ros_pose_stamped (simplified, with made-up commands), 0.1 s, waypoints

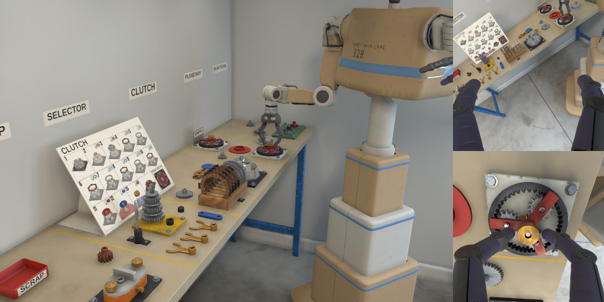R 243 -427 921, 0 0 -100, -68 74 0, 36, tips 0 -27 146, 0 26 147. L 248 386 1342, 36 -77 -53, -92 -21 -32, 126, tips 0 75 146, 0 -74 147. Base. Camera 1275 1130 1511, -43 -84 -32, -89 46 0
right_pose: {position: {x: 0.2430, y: -0.4274, z: 0.9206}, orientation: {x: -0.364, y: 0.932, z: 0.000, w: 0.001}}
right_gripper: {position: 0.0357}
right_thumb: {thumb_x: 0.0000, thumb_y: -0.0265, thumb_z: 0.1457}
right_index: {index_x: 0.0000, index_y: 0.0258, index_z: 0.1466}
left_pose: {position: {x: 0.2481, y: 0.3862, z: 1.3422}, orientation: {x: 0.635, y: -0.603, z: 0.449, w: 0.176}}
left_gripper: {position: 0.1261}
left_thumb: {thumb_x: 0.0000, thumb_y: 0.0746, thumb_z: 0.1460}
left_index: {index_x: 0.0000, index_y: -0.0741, index_z: 0.1465}
base: {forward: 0.0000, left: 0.0000, turn_left: 0.000}

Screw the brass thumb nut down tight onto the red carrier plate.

right_pose: {position: {x: 0.2426, y: -0.4281, z: 0.9209}, orientation: {x: -0.644, y: 0.765, z: -0.002, w: -0.001}}
right_gripper: {position: 0.0278}
right_thumb: {thumb_x: 0.0000, thumb_y: -0.0225, thumb_z: 0.1457}
right_index: {index_x: 0.0000, index_y: 0.0208, index_z: 0.1466}
left_pose: {position: {x: 0.2476, y: 0.3863, z: 1.3422}, orientation: {x: 0.635, y: -0.604, z: 0.449, w: 0.176}}
base: {forward: -0.0001, left: 0.0009, turn_left: 0.000}
